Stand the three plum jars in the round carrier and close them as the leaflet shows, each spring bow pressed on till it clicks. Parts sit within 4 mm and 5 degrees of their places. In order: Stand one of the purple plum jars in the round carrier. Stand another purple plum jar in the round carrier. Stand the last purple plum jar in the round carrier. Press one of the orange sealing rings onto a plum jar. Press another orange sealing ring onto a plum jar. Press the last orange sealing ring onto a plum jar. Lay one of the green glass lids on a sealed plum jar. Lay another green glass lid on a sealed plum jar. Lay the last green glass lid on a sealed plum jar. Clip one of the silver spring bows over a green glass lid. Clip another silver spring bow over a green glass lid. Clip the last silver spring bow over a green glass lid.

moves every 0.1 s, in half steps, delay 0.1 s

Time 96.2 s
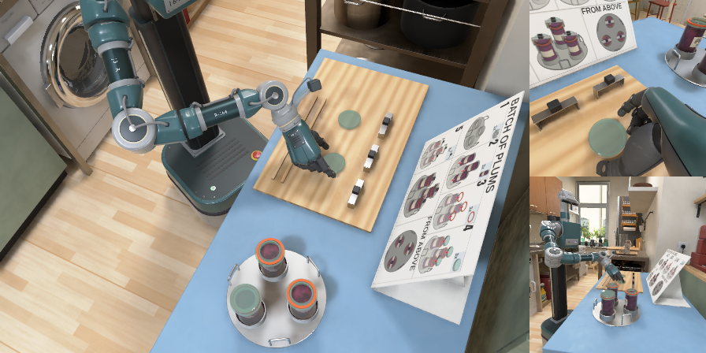C559 R513755416552585507513500401047t515504625i515590625m507544574r490540566l479539560e404711415

hold
R502504504
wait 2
R501500502
R501498502t500499499
hold
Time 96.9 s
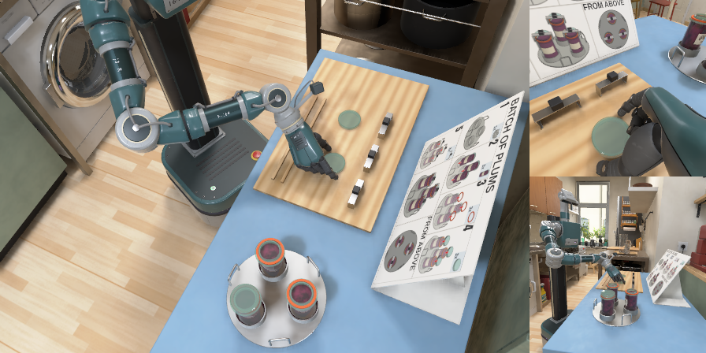C559 R514757416553585507513500401047t515504625i515590625m507544574r490540566l479539560e405712416

hold
hold
R499498503t500505501i500497500
Rt500507501i500495500
Ri500495500
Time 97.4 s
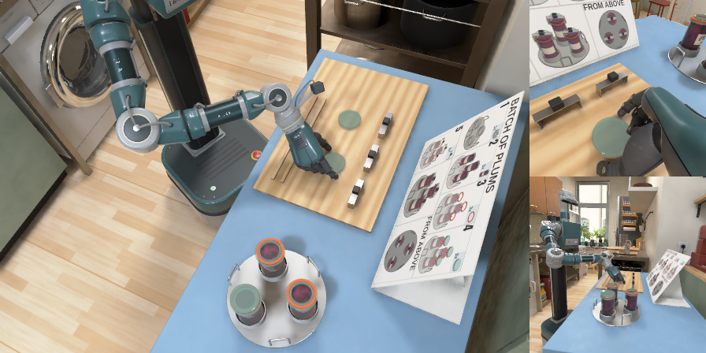C559 R514756416552585507513500401046t515505624i515588625m507544574r490540566l479539560e405712416

Rt500504500i500495500
Rt500503500i500495500
Rt500503500i500495500
Rt500503500i500499500
Rt500501500i500498500
Rt500505500i500494500m500500498r500500498l500500498
Rt500506500i500492500m500500497r500500497
R501496502t500507499l501500497
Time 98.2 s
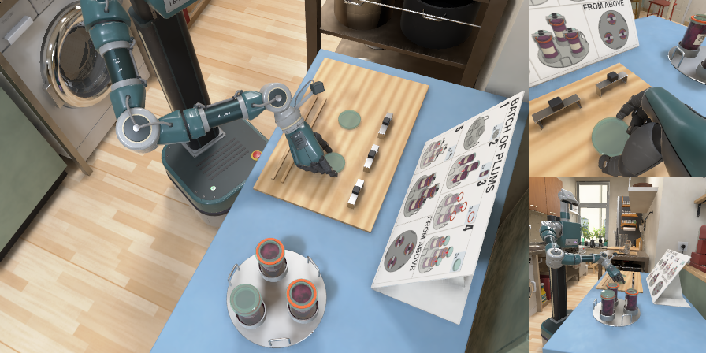C559 R514756416553585507513500401037t515511625i515582625m507544574r490540566l479539560e405712416

R500480500i501492499m500500497r500500497e503486494
R498460496498502501500t500507499m500500497r500500497l501501497e502478487
R493438477498506501500m500500497e497470481
R488428455500510500500t501508500i501494500m500500497r500500497l500500498e489466479
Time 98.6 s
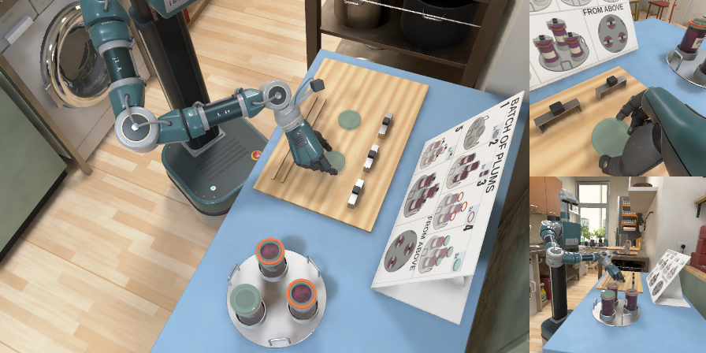C559 R514753415552585506512500401036t515511624i515580625m507544570r490540562l479539556e405710415

R480428431500510500500m500500497r500501498l500500498e481460476
R476436420500510500500e476460476
R475442414500510500500m500500497r500501499e476464479
R475448409500512500500i500492499r499501499l500501499e476464481
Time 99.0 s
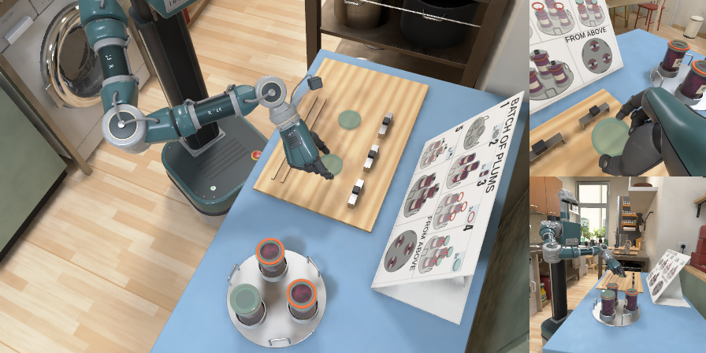C559 R510739403552585503506500400035t515512624i515581626m507544567r491541559l479540553e402702410

R474454407500512500500
R474456406500512500500
R473460404500512500500r500501499
R472464402499512498500
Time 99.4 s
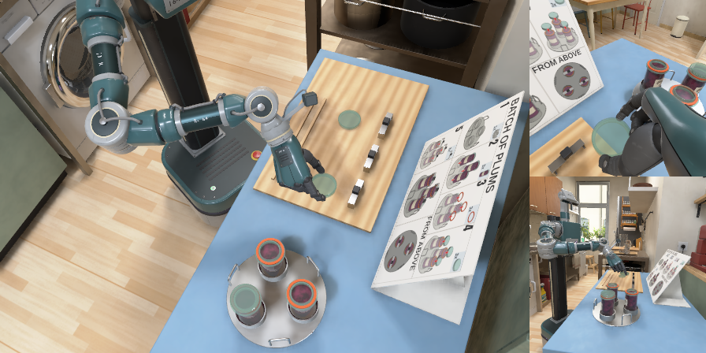C559 R505730383552585499498500400035t515512625i515581625m507544564r490541558l478541553e397696407

R472470402497512499500e491476491
R472472402497512499500e495474491
R473474401498512501500
R473478401500510500500
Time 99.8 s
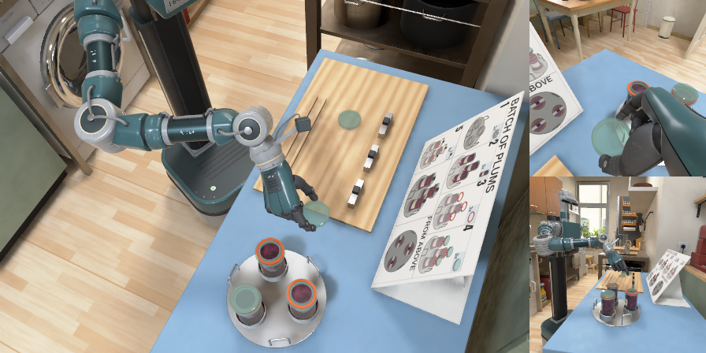C559 R500724362552585494489500401035t515512625i515581625m507544564r490542558l478541552e395691405

R473484399500510500500
R470492398499512498500
R471506405499512498500
R474520415497512499500e530492502
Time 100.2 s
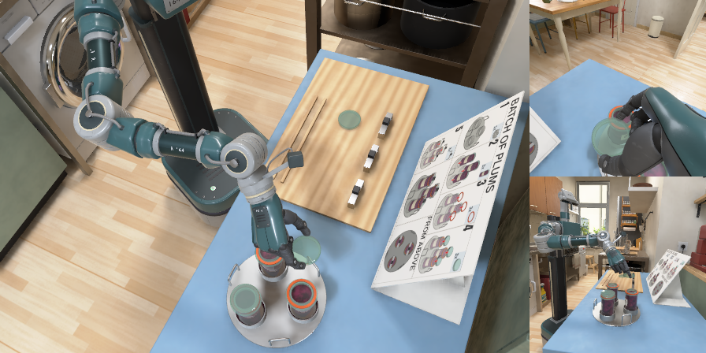C559 R494721341552585491482500402035t515512625i515581625m507544564r490542558l478541552e397688404

R483530441498510501500
R491532469
R498524492
R497510499497502499500
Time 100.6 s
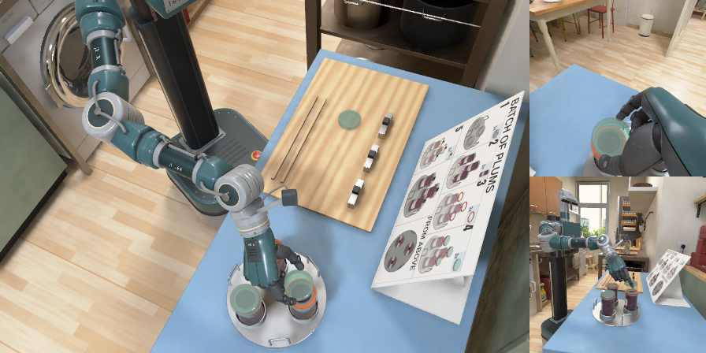C559 R490725328551585488476500403035t515512625i515581625m507544564r490542558l478541552e402687405

hold
R500498504
hold
hold
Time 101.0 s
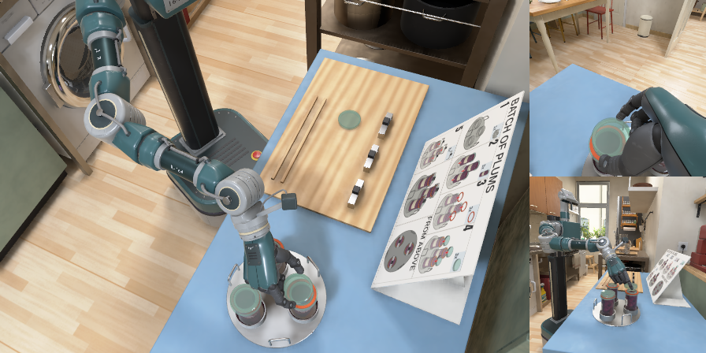C559 R490728327551585487476499403035t515512625i515581625m507544564r490542558l478541552e402688405

hold
R500496504
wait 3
R503504501
R504512500
R505520502
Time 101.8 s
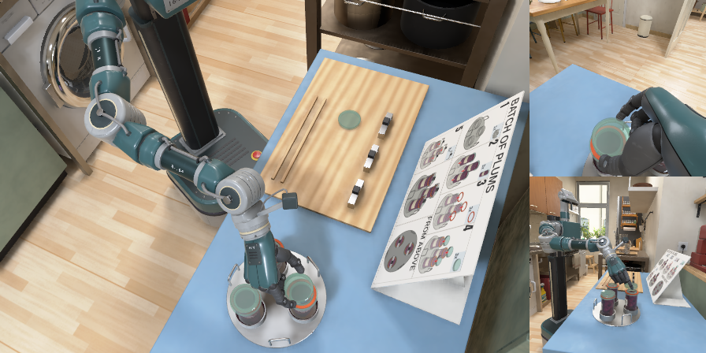C559 R490728327551585486475499403035t515512625i515581625m507544564r490542558l478541552e402688405

R504524503
R504520503
R501514502
R499504503
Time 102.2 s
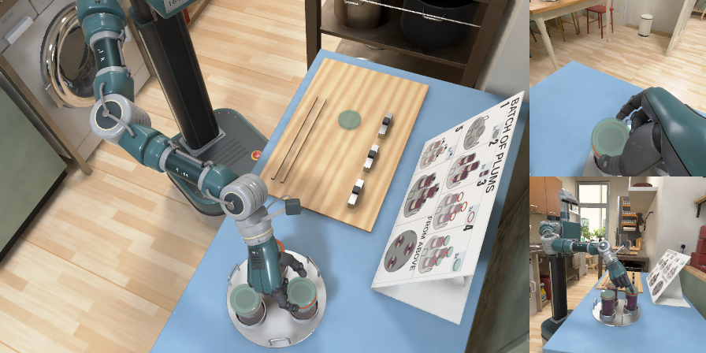C559 R491732326551585487476499403035t515512625i515581625m507544564r490542558l478541552e404690406

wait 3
Rt499507500
hold
R499500503
hold
hold
Rt499506499i501495500
R499498503t499502500i500498500
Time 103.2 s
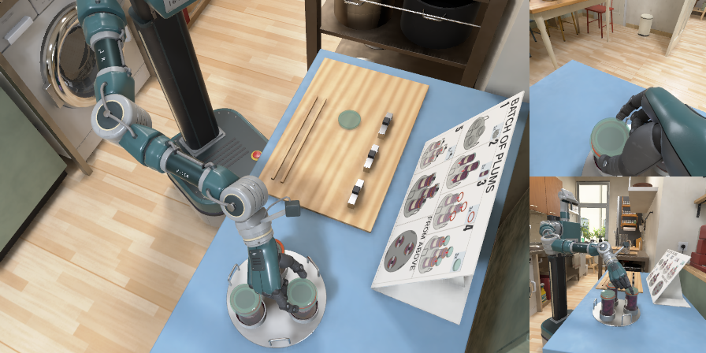C559 R491733326551585487475500403036t516511625i515581625m507544564r490542558l478541552e404690406

Rt500499500i500501500
Rt500498500i500501500
Rt500498500i500502500
Rt500498500i500503500
Rt500495500i500507500m500500502r500500501l500500501
Rt500495500i500507500m500499505r500500503l500500503
Rm500500506r500499504l500499503
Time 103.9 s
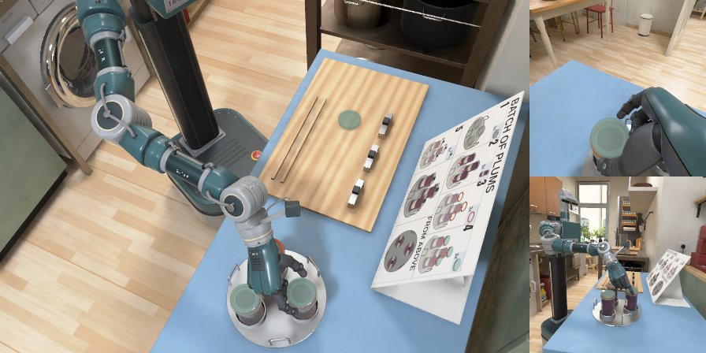C559 R491733326551585487475499403044t516506625i515586625m507544565r490542558l478541553e404690406

Rm500500506l500499503
Rt499500500m500500505r500500502
R501492506r500500502l500500502
R500472509500498500500r500500502
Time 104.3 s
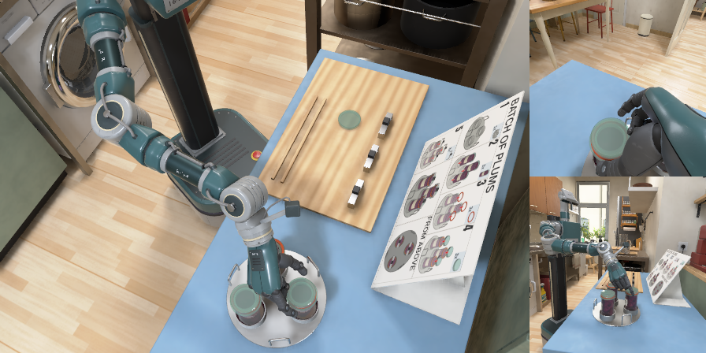C559 R491733326551585487475499403048t516503625i515590625m507544572r490541562l478540556e404690406

R503454523500496500500r500500502l501500502
R509448552501492502500r500500502
R517458586501486502500m500500501e464492492
R520472604500484500500l500499501e461498493
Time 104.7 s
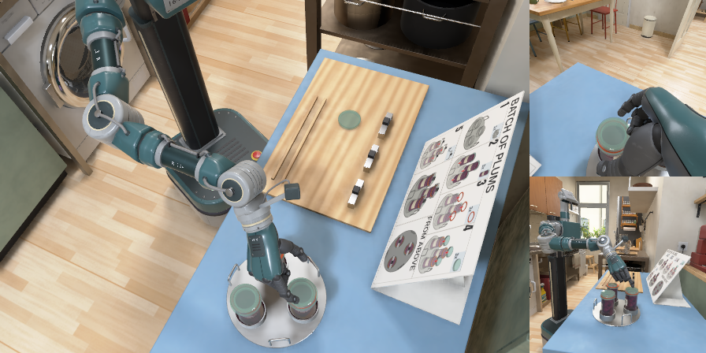C559 R492725333551585489479500402047t515504625i515590625m507543574r490541564l479540558e401689405

R521486611500484500500r500499501
R522498612501484502500
R525504613501484502500r500499501
R525506613501484502500
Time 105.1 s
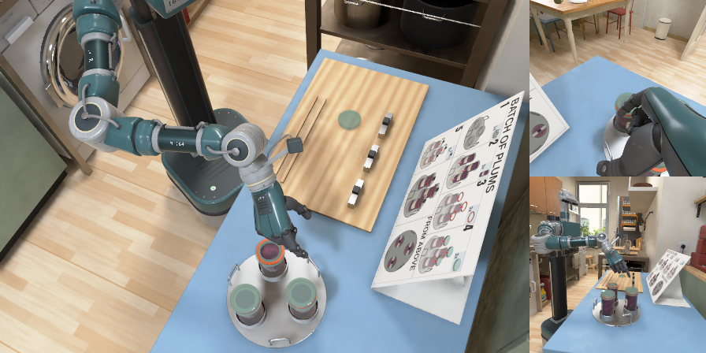C559 R497722355552585494490499401047t515504625i515590625m507543574r490540565l478539559e393689404

R525510613503484501500e495512503
R524510611503484501500e504510503
R524514611501484502500e507516505
R524516611500484500500e513518507
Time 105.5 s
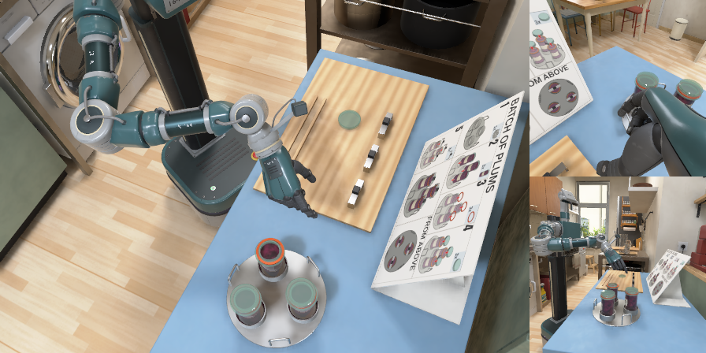C559 R501724377552585500500500400047t515504625i515590625m507543574r490540566l478539559e392692405

R527520612500484500500e520518508
R526520611500484500500
R528522610501484502500
R527524608501486502500
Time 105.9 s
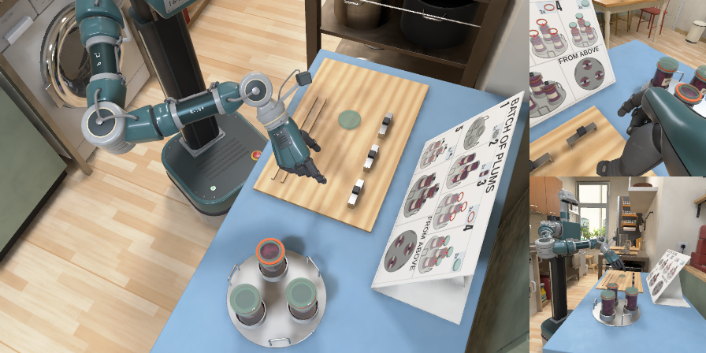C559 R506728399552585505511499401047t515504625i515590625m507543574r490540566l478539559e396696406

R528524607501486502500e537522515
R527530608500484500500e538522516
R529530604500484500500e542524521
R530536606500484500500e545530526
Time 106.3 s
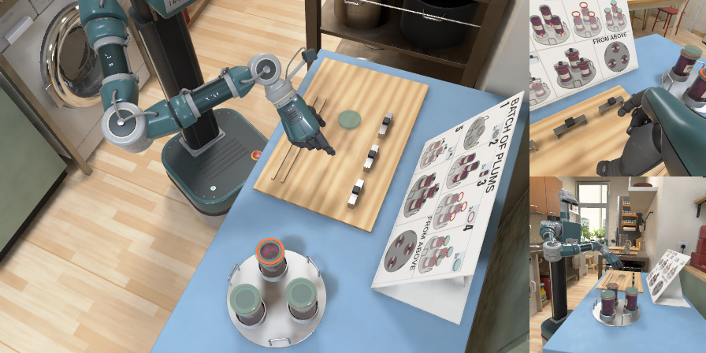C559 R512734421551586511522500402047t515504625i515590625m507543574r490540566l478539559e404701410

R533540602501484502500e547530530
R534546595501486502500e545530531
R534546579500488500500e541528531
R529544557500490500500
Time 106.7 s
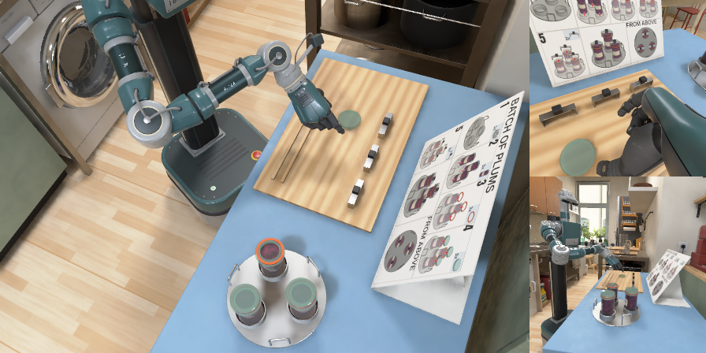C559 R519742441549586517531500405047t515504625i515590625m507543574r490540566l478539559e413707416

R522534534500492500500
R511520517
hold
hold
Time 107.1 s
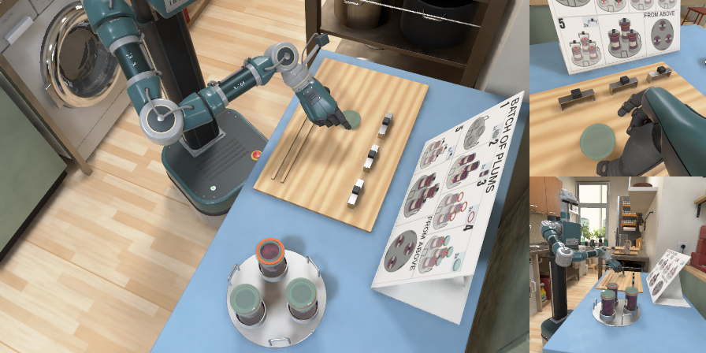C559 R522748447548586519536500407047t515504625i515590625m507543574r490540566l478539559e418711420

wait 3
R500500500
R502500499
hold
hold
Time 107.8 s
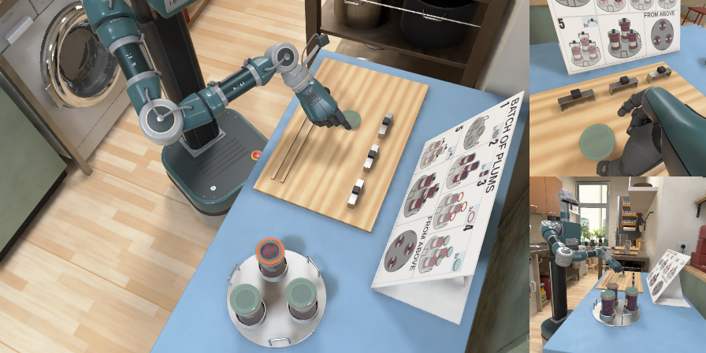C559 R522748446548586519536500407047t515504625i515590625m507543574r490540566l478539559e418711420

hold
R506508508
R514520513499498498500
R520532517
R521536514
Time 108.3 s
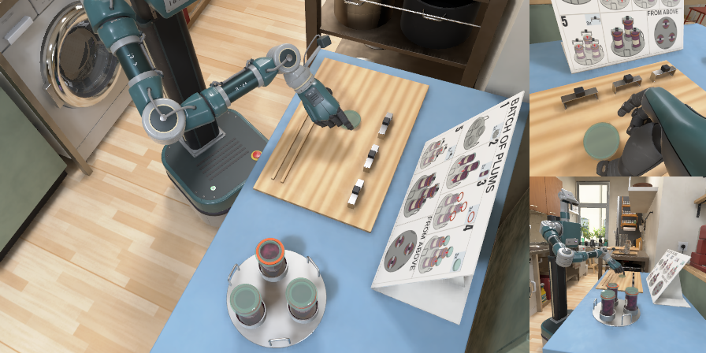C559 R524751448548586519536500407047t515504625i515590625m507543574r490540566l478539559e419712421

R517532511e516508514
R513524507
R507512505
hold
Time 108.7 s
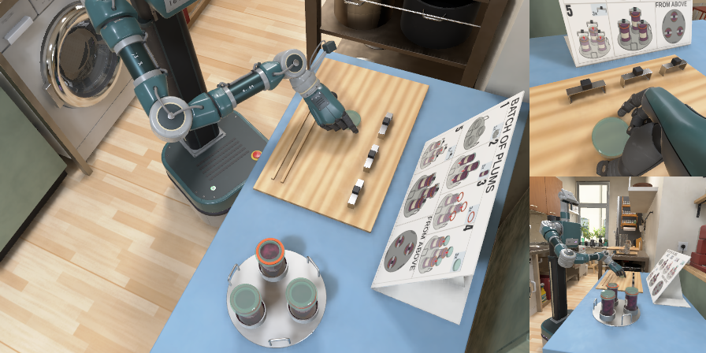C559 R528756450548585519537500407047t515504625i515590625m507543574r490540566l478539559e421714424

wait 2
R501500502
R501498502
Rt500500499
R499496503
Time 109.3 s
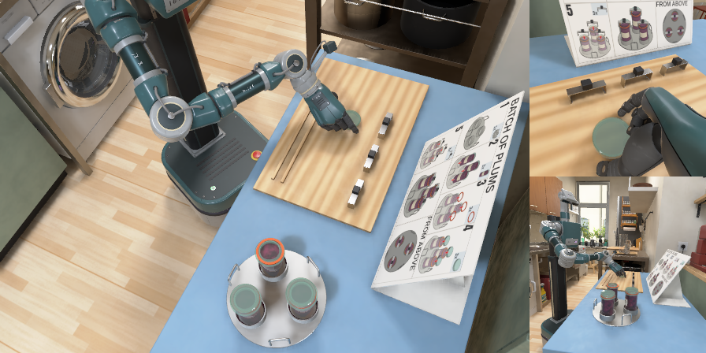C559 R528756449548586519537500407047t515504625i515590625m507543574r490540566l478539559e422714424

hold
R499498503
Rt500505500i500497500
Rt500507501i500494500
Rt500507501
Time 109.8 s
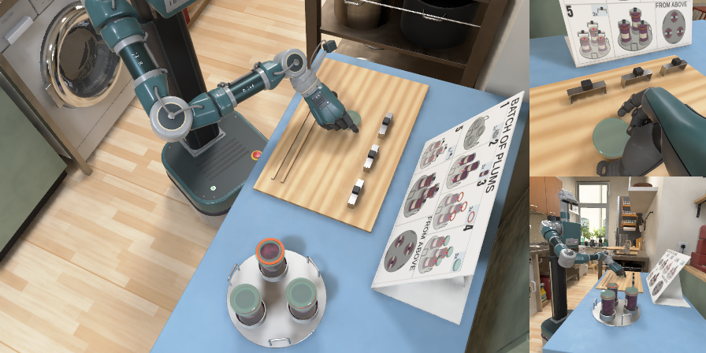C559 R528756450548585519537500407047t515504624i515590625m507543574r490540566l478539559e422714424

Rt500506500i500494500
Ri500495500
Rt500503500i500499500
Rt500502500i500497500m500500499
Rt501506500i501493500m500500497r500500497l501501498
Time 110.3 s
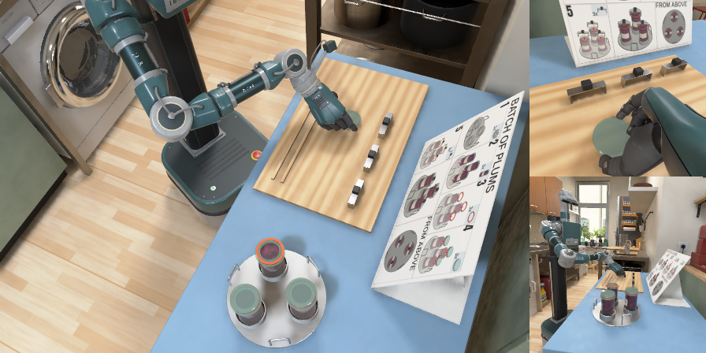C559 R528756450548585519537500407036t515511624i515583625m507543574r490540566l478539559e422714424

R501496502
R497478499500502500500t501507500i501492500m500500497r500500497l501501497
R495458494500504500500t500508500m500500497r500500497
R483438473500510500500m500500497r500500497l500500498
R471430448500514500500m500500497r500500497l500500498e478466466
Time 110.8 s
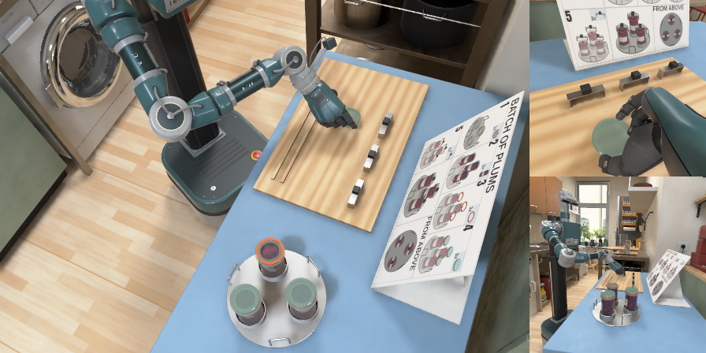C559 R527753449549585519536500407036t515512624i516582626m507543571r490540563l479540557e422713423

R460432426500516500500e463462459
R452440417500516500500i500492499m500500497r500501498l500501498e454464459
R450450413500516500500e448470464
R449454411500516500500e445472468
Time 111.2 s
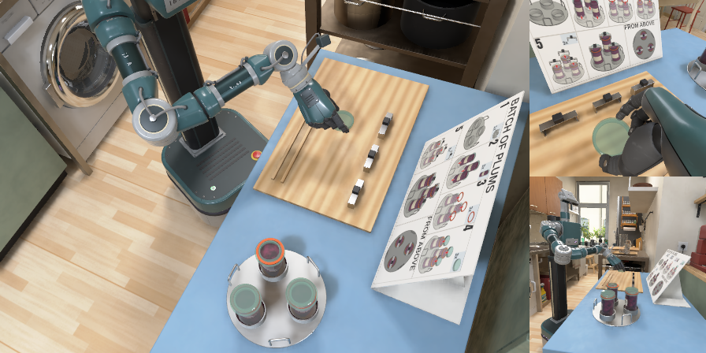C559 R520739435550585513525500403035t515512625i515582626m507543567r490540560l479540554e415706416

R449458410498516501500m500501498r500501499l500501499e441472470
R449460410498516501500e443472473
R449464407500516500500e443474478
R449468405500518500500e442476480
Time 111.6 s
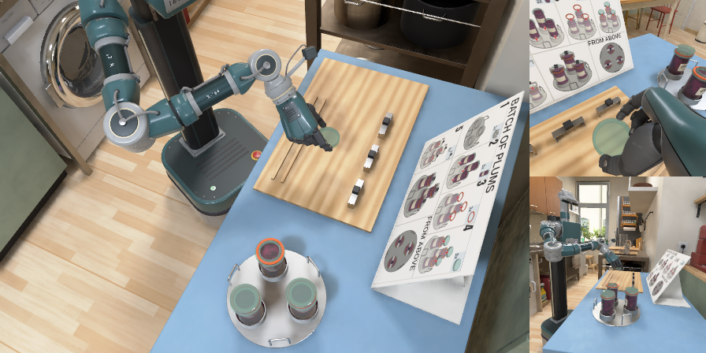C559 R511731418551585508515500401036t515512625i515581625m507544565r490541558l478541553e403700409

R446472404500518500500e442474483
R446472404498516501500
R446474404498516501500
R447478406500518500500
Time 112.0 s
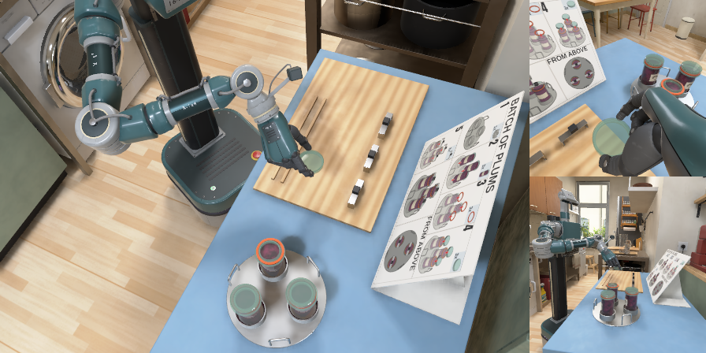C559 R500725398552585502503500400036t515512625i515581625m507544564r490542558l478542553e391695406

R446482404500518500500e454480494
R446484404500516500500e457480495
R447488401497516499500e462482497
R446496404499518498500
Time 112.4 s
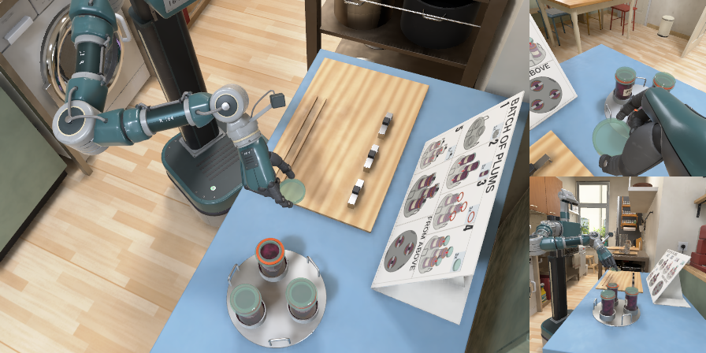C559 R489721378552586496492500400036t515512625i515581625m507544564r490542558l478542553e382691405

R447508406500518500500
R451520415500516500500
R466530439498512501500
R480534465498510501500
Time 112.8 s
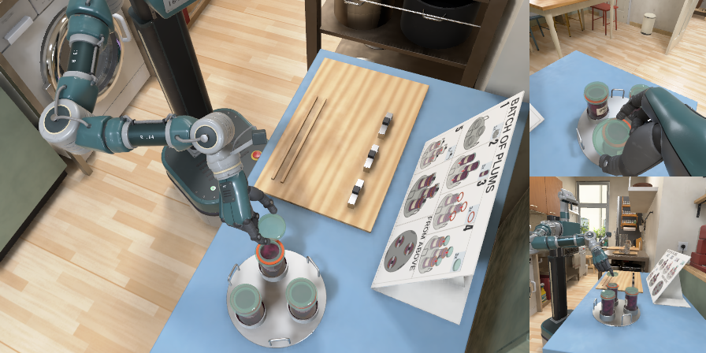C559 R477723355551585490479501402036t515512625i515581625m507544564r490542558l478542553e376690405

R492524488
R497510499
hold
hold
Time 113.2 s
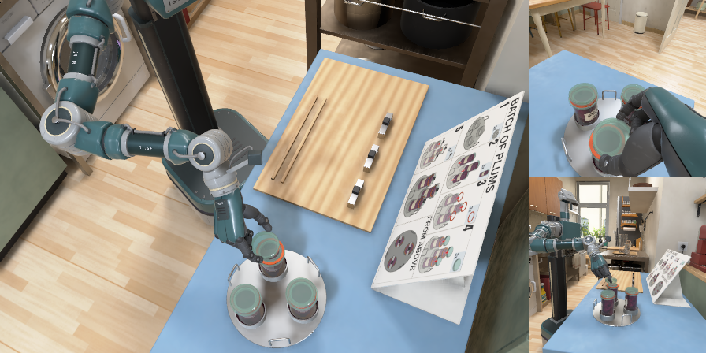C559 R474728350550586487475500403036t515512625i515581625m507544564r490542558l478542553e376692406

R504502500
R510510497
R511518499
R507520501e507506501
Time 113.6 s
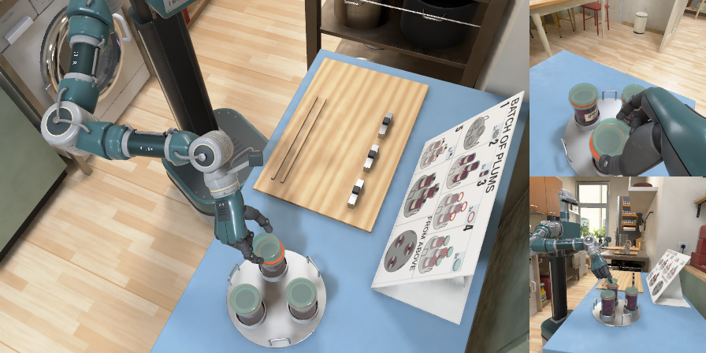C559 R475729350550586487475500403036t515512625i515581625m507544564r490542558l478542553e377693406

R504518503e503504501
R501512502e500500500
hold
hold
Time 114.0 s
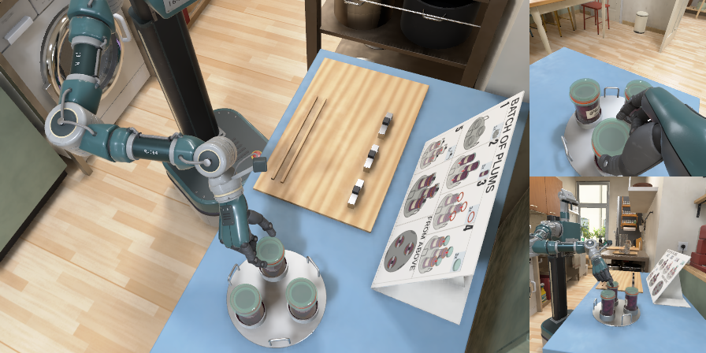C559 R476733349550586487475500403036t515512625i515581625m507544564r490542558l478542553e378694406

hold
Rt500506499i500495500
R501498502t500502500i500498500
Rt500499500i500501500
Rt500499500i500501500
Rt500498500i500502500
Rt500498500i500503500
Rt500494500i500506500m500500502r500500501l500499501
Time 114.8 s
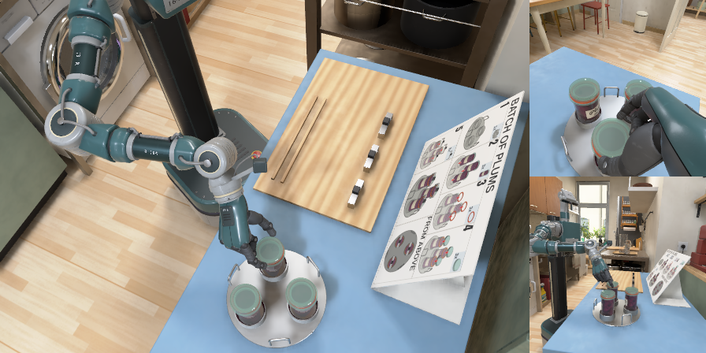C559 R476733349550586487475500403039t515509625i515583625m507544564r490542558l478542553e378693406

Ri500506500m500499505r500500503l500498503
Rm500499507r500500504l500499503
Rm500500506r500500504l501499505
Rm500500505r499500503l501499504
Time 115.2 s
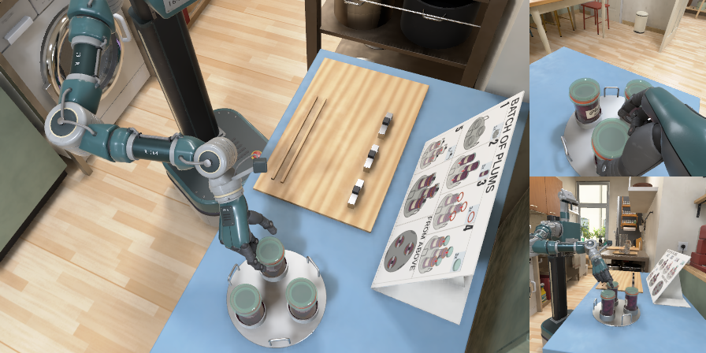C559 R476733349550586487475500403047t515504625i515590625m507543570r490541561l478540555e378693406

R500492504
R501474506r500500502
R506452512499502498500l500500501
R525442535499504498500
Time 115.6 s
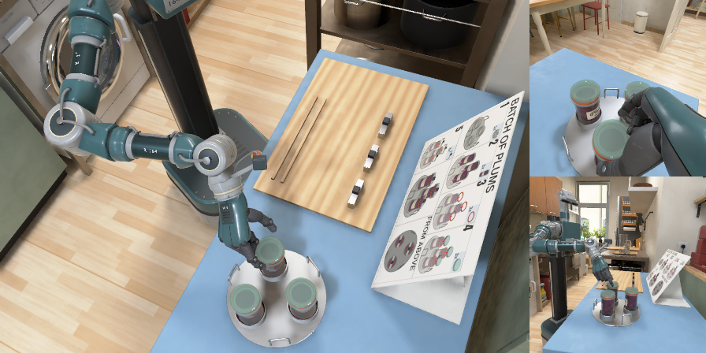C559 R476730350550586487475500403047t515504625i515590625m507543574r490541564l479539559e378693405

R545448560500506500500r500499501
R561466579500508500500
R568486588500508500500e566508502
R572504591500508500500e573510505
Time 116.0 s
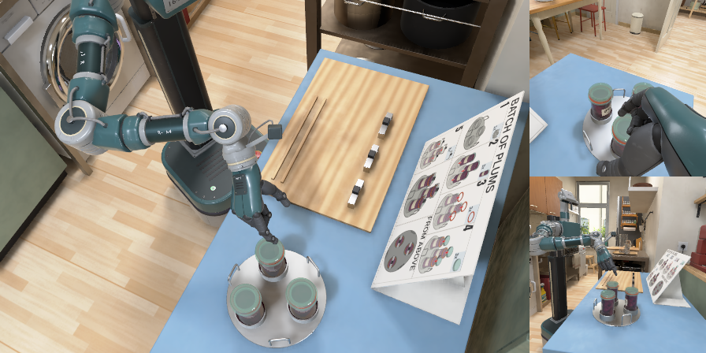C559 R485721362550585484470500405047t515504625i515590625m507543574r490541565l479539560e385692405

R572514587499508498500r500500501e578516511
R573524584499508498500e582522518
R574532581500508500500e584524524
R575540579500508500500e585524530
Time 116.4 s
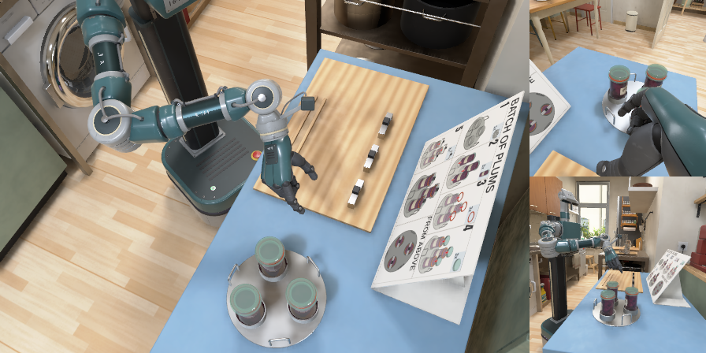C559 R500724379550584481465500406047t515504625i515590625m507543574r490540566l479539560e400695407

R575548571500508500500e586526536
R572556560499508498500e580528542
R566560545499508498500e572528544
R551554525499506498500e555520537
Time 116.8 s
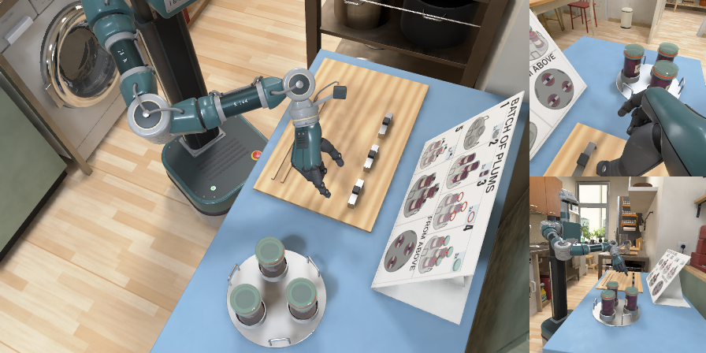C559 R515735392549584478459500409047t515504625i515590625m507543574r490540566l479539560e417700414

R534542509
R514522502500502500500
hold
hold
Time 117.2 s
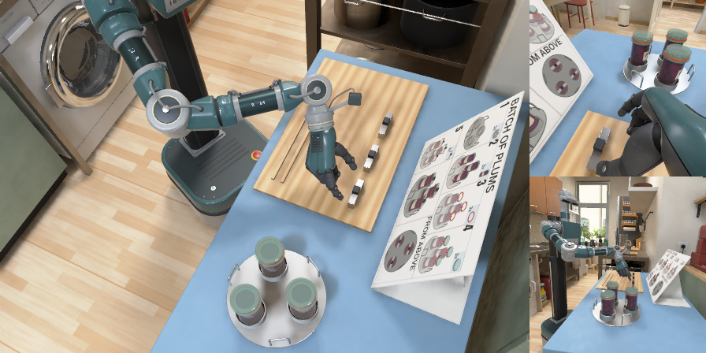C559 R521742393549584477457500410047t515504625i515590625m507543574r490540566l479539560e425703419

hold
R502500504i500499500
R507508505t500505500i500493500
R514518509t500511500i500488500
R519526506i500488500
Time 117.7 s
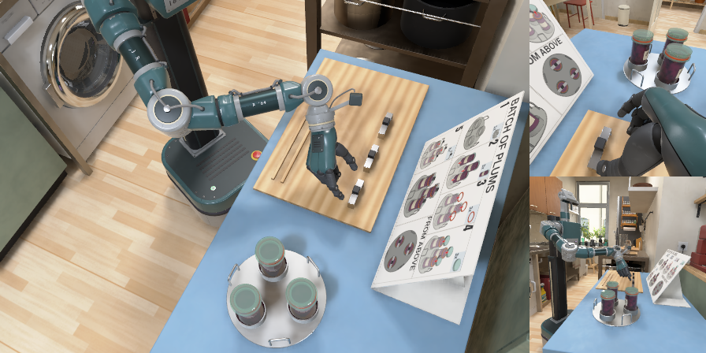C559 R521742393549584477457500410046t515504625i515588625m507543574r490540566l479539560e426703420

R521530501t500510500i501488500
R517528498t500509500i500495500
R512520498t500509500i500495500
R506510499t500498500i500498500
